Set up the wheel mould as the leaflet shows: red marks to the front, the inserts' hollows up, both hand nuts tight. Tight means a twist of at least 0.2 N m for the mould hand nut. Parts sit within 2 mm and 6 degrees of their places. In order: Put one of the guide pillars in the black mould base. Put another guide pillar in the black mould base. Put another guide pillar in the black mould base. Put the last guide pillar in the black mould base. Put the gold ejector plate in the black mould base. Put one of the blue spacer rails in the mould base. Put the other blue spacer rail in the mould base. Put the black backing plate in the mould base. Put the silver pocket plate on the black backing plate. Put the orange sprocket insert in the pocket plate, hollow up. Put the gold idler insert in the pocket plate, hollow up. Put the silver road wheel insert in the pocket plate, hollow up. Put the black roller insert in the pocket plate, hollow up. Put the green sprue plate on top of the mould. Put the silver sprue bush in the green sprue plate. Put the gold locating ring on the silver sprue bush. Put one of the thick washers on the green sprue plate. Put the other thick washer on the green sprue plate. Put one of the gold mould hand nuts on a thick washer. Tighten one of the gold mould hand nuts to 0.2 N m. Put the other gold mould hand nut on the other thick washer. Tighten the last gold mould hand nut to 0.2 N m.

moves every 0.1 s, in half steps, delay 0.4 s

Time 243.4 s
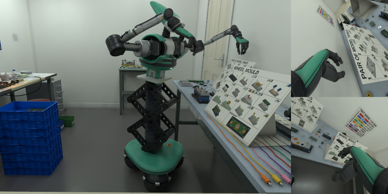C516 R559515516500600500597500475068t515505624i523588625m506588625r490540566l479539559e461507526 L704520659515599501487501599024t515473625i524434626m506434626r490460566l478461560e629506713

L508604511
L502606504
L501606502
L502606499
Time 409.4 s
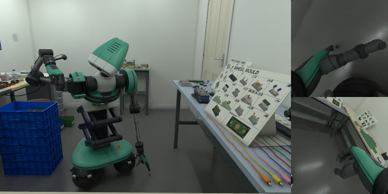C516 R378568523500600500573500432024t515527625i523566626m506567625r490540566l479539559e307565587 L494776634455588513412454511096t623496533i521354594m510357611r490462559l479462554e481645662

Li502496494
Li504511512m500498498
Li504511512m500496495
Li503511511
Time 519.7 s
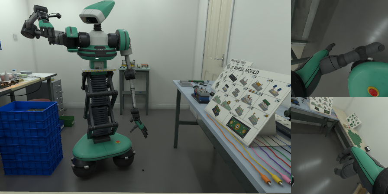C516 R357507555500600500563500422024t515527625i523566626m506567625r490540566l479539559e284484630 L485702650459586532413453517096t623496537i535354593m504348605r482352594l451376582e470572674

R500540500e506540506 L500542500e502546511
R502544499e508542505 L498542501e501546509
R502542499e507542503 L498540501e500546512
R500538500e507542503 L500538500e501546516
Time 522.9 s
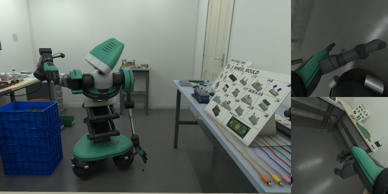C516 R357568556500600500563499422024t515527625i523566626m506567625r490540566l479539559e297564631 L485763649460586531413453518096t623496533i535354593m504348605r482352594l451376582e466642688

Lm500498498
hold
hold
hold
hold
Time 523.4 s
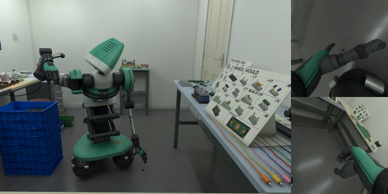C516 R357568556500600500563499422024t515527625i523566626m506567625r490540566l479539559e297564631 L485763649460586531413453517096t623496533i535354593m504347603r482352594l451376582e466642688

hold
hold
L498500501
hold
L497500502
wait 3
L497512499502498499500
L496524500502496499500e508510476
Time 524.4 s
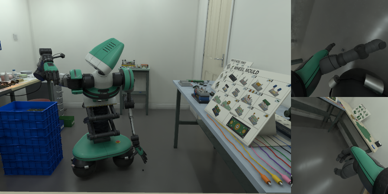C516 R357568556500600500563500422024t515527625i523566626m506567625r490540566l479539559e297564631 L485763649460586531413453517096t623496533i535354593m504347603r482352594l451376582e466642688

L493532500502494499500e518512469
L494536499502494499500e520514464
L494540499504494500500e515516457
L494538499503494498500e508516452
L493532500502494499500
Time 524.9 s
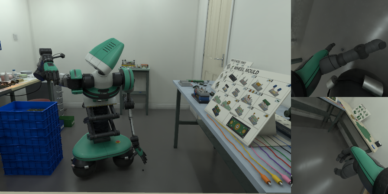C516 R357568556500600500563499422024t515527625i523566626m506567625r490540566l479539559e297563631 L484766649460586531413454515096t623496533i535354593m504347603r482352594l451376582e468644684

L494526499500494500500
L496516500
hold
hold
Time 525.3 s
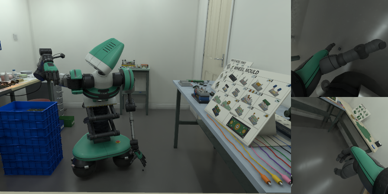C516 R357568556500600500563500422024t515527625i523566626m506567625r490540566l479539559e297564631 L483775649459586531412454510096t623496533i535354593m504347603r482352594l451376582e471647674

hold
hold
hold
hold
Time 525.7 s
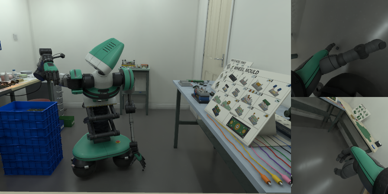C516 R357568556500600500563500422024t515527625i523566626m506567625r490540566l479539559e297564631 L482778649458586530412454508096t623496533i535354593m504347603r482352594l451376582e470648671

hold
hold
L502498499
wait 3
L501500497501496502500
L498502494501492502500
L497502488502486503500
L495502484503478505500
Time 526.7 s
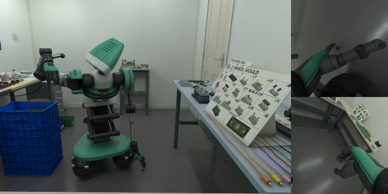C516 R357568556500600500563500422024t515527625i523566626m506567625r490540566l479539559e297564631 L482777648458586530412454508096t623496533i535354593m504347603r482352594l451376582e470648671

L494504483502474506500
L493504481502474506500
L494502480502476506500
L494502483500478504500
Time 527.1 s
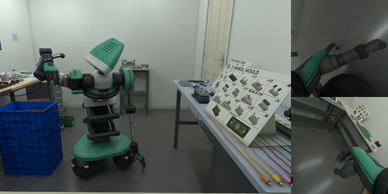C516 R357568556500600500563500422024t515527625i523566626m506567625r490540566l479539559e297564631 L482778647454584528412452500096t623496533i535354593m504347603r482352594l451376582e471648667

L495502489499482503500
L497502492499488503500
hold
hold
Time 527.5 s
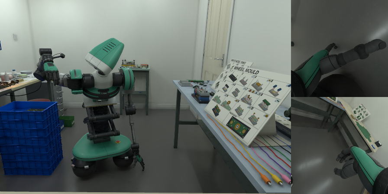C516 R357568556500600500563500422024t515527625i523566626m506567625r490540566l479539559e297564631 L481779642446582518416448484096t623496533i535354593m504347603r482352594l451376582e471649662

L500500500500500500500
hold
hold
hold
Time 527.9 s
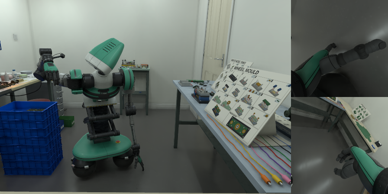C516 R357568556500600500563500422024t515527625i523566626m506567625r490540566l479539559e297564631 L480779640443581514418447478096t623496533i535354593m504347603r482352594l451376582e472649660

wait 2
L501504502
L501508502
L500510500
L500512500
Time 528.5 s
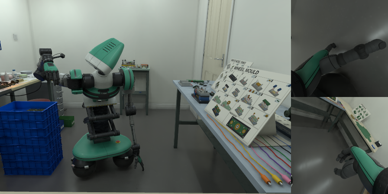C516 R357568556500600500563500422024t515527625i523566626m506567625r490540566l479539559e297564631 L480779640443581514418447478096t623496533i535354593m504347603r482352594l451376582e472649660

L500510500
L500506500
L500504500
hold
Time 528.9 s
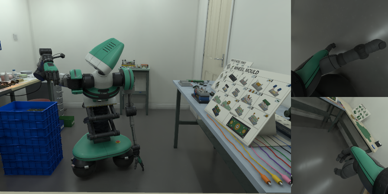C516 R357568556500600500563500422024t515527625i523566626m506567625r490540566l479539559e297564631 L480782641443581514419446478096t623496533i535354593m504347603r482352594l451376582e473649654

hold
L498500501
hold
hold
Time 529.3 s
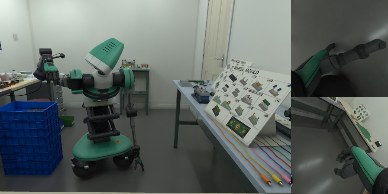C516 R357568556500600500563500422024t515527625i523566626m506567625r490540566l479539559e297564631 L480783641443581514418447478096t623496533i535354593m504347603r482352594l451376582e475649650

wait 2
L500502500e506496472
L497502499e511492450
Le507492462
hold
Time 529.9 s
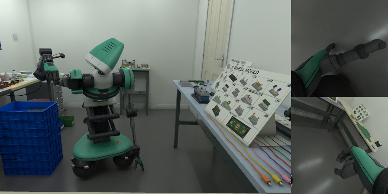C516 R357568556500600500563500422024t515527625i523566626m506567625r490540566l479539559e297564631 L480783641443581514418447478096t623496533i535354593m504347603r482352594l451376582e475649649

hold
hold
Li493502504
hold
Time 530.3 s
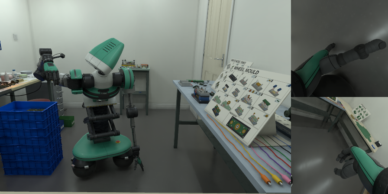C516 R357568555500600500563500422024t515527625i523566626m506567625r490540566l479539559e297563631 L479783640443581514419447478096t623496533i535354593m504347603r482352594l451376582e476648642

Li493502503
Li496498498m500498497
Li495497496m501497497
Li494498496
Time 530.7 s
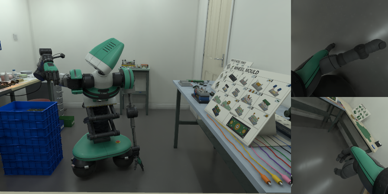C516 R357568556500600500563500422024t515527625i523566626m506567625r490540566l479539559e297563631 L480783640443581514418447478096t623496533i531355595m504347603r482352594l451376582e476648642

Li494498497
Li495500499
Li497505506
Li499506507
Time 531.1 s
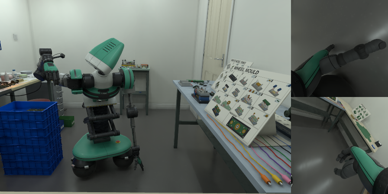C516 R357568556500600500563500422024t515527625i523566626m506567625r490540566l479539559e297563631 L480783641443581514418447478096t623496533i527353593m503346602r482352594l451376582e476648643

Li501505506
Li501503504m503499499
Li502502503
Li501502503
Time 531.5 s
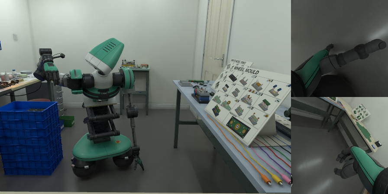C516 R357568556500600500563500422024t515527625i523566626m506567625r490540566l479539559e297563631 L480783641443581514419447478096t623496533i526355594m501345601r482352594l451376582e476648643

Li500499500
Li499498498m501500500
Li499498497m501499499
Li497497497m501499498
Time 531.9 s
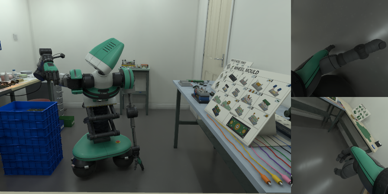C516 R357568556500600500563500422024t515527625i523566626m506567625r490540566l479539559e297563631 L480783641443581514418447477096t623496533i528359599m503344599r482352594l451376582e476648643

Li496497497
Li496497497m501499498
Li496497497
Li496498497
